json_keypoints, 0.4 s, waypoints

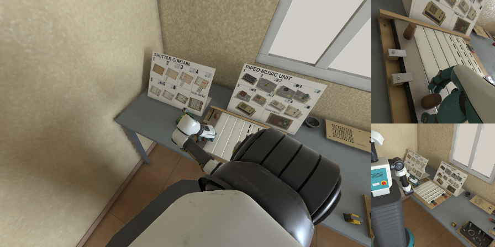R 286 -412 825, 0 0 -100, -40 -92 0, 43, tips 14 17 124, 24 75 126, 6 75 125, -10 40 64, -21 39 57. Base. Head -42 54. Camera 45 -53 1542, 44 -39 -81, -67 -74 0
{"arm": {"points": [285.8, -411.3, 945.5, 298.7, -382.7, 825.4, 273.6, -440.6, 825.5], "thumb": [13.5, 17.3, 124.4], "index": [23.8, 75.5, 125.7], "middle": [6.3, 75.5, 125.4], "ring": [-9.8, 40.0, 63.6], "little": [-21.2, 39.4, 57.2]}, "base": [0.0, 0.0, 0.000], "head": [-0.732, 0.944]}

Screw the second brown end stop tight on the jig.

{"arm": {"points": [285.9, -411.6, 953.5, 292.9, -380.9, 833.5, 279.4, -442.4, 833.4], "thumb": [14.7, 17.7, 124.2], "index": [23.7, 75.7, 125.7], "middle": [6.4, 75.9, 125.3], "ring": [-9.8, 40.1, 66.2], "little": [-20.9, 39.3, 58.7]}, "base": [0.3, 0.0, 0.000]}
